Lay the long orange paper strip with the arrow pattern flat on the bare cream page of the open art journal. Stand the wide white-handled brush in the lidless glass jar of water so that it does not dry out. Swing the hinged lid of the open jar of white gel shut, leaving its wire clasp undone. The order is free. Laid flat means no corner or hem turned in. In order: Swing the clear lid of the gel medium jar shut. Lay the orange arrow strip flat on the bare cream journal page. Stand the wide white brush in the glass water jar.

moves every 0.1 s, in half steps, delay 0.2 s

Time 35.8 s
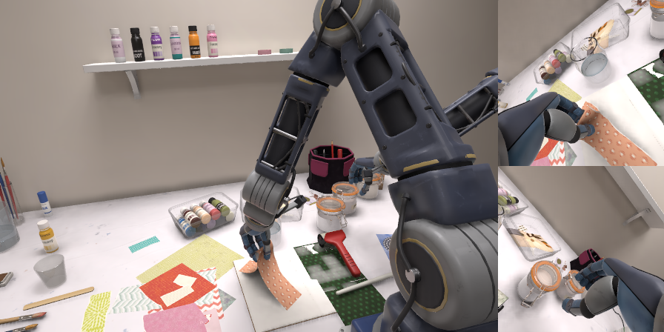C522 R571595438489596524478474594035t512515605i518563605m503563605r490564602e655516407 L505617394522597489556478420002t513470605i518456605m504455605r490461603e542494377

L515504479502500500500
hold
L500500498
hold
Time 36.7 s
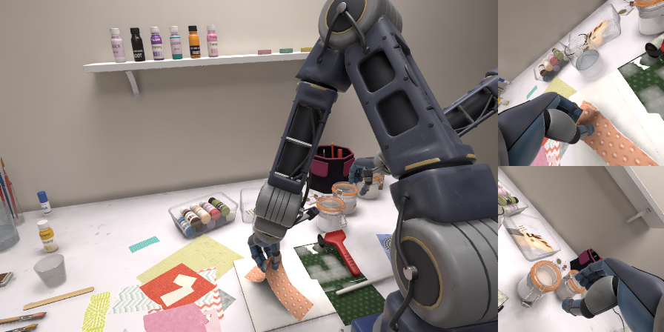C522 R571595438489596524478474594035t512515605i518563605m503563605r490564602e655516407 L508620390518598492554483418001t513469604i518456606m504456605r490461603e545498383

L495524511512514511500
L496518509510512511500
L497510505
hold
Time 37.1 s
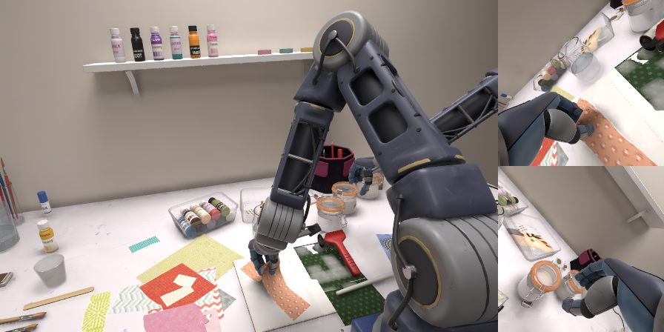C522 R571595438489596524478474594035t512515605i518563605m503563605r490564602e655516407 L506626394509600499545496411001t513469604i518456606m504456605r490461603e544508391

hold
hold
Lt500501500i500499500m500497500r499498500
Lt500510501i500489501m500488501r499490501
Lt500519501i500480501m500480501r499477501
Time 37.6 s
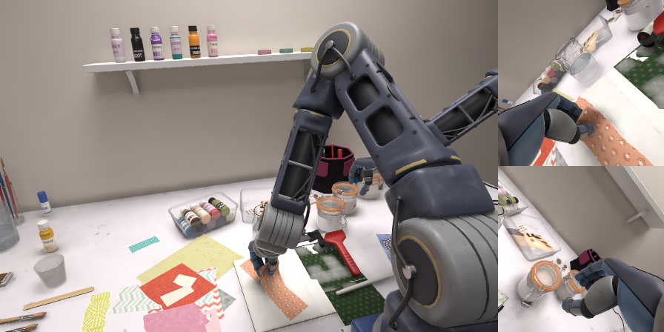C522 R571595438489596524478474594035t512515605i518563605m503563605r490564602e655516407 L506627394508600500544497410002t513469604i518455606m504455605r489460603e544509391

Lt500520500i500479500m500478500r500473500
Li500484499m500486499
Lm500492499r501489498
Lr501495499
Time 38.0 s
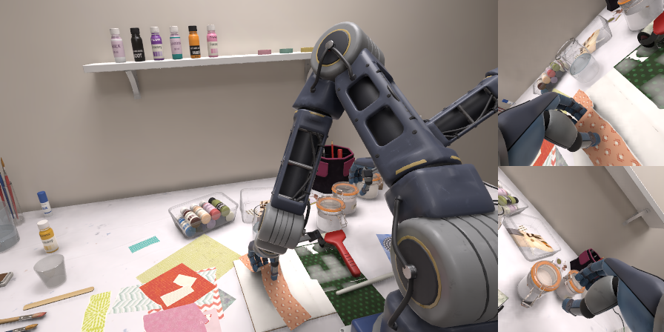C522 R571595438489596524478474594035t512515605i518563605m503563605r490564602e655516407 L506627394508600500544496410044t512489605i518433606m503432605r489434603e544509391

hold
hold
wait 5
L500490498e498490491
L500476498e501472478
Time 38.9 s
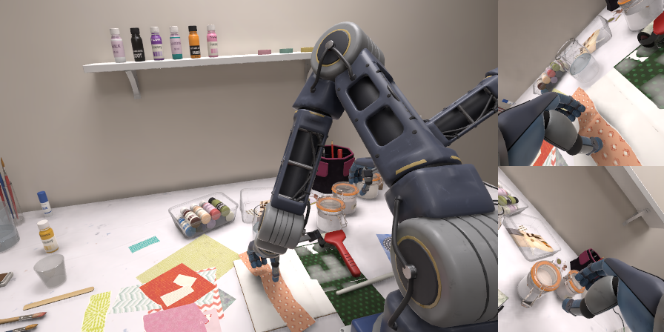C522 R571595438489596524478474594035t512515605i518563605m503563605r490564602e655516407 L506627394508600500544496410050t512492605i518430606m503429605r490429602e544509391

L500466498
L500462498
L500472498
L500486498
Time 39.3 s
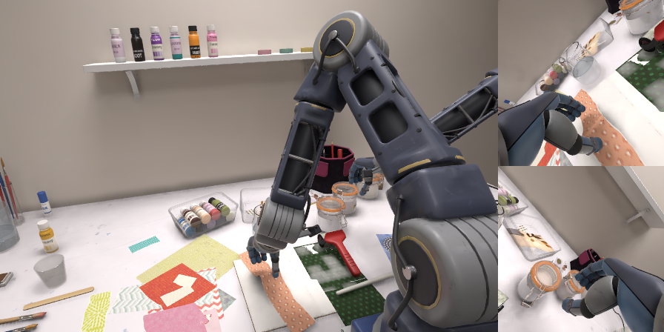C522 R571595438489596524478474594035t512515605i518563605m503563605r490564602e655516407 L506621394508600500544497410050t512492605i518430606m503429605r490429602e545502386

hold
hold
hold
hold
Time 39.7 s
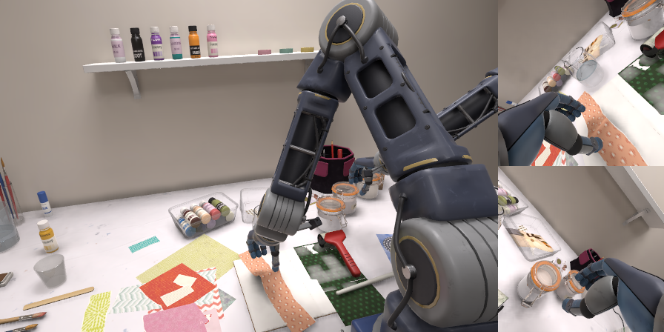C522 R571595438489596524478474594035t512515605i518563605m503563605r490564602e655516407 L506619394508600500544496410050t512492605i518430606m503429605r490429602e545500384

L506500493495498495500
L510500484490494489500
L516502477483492486500
L519504474479490483500
L516504477481490483500
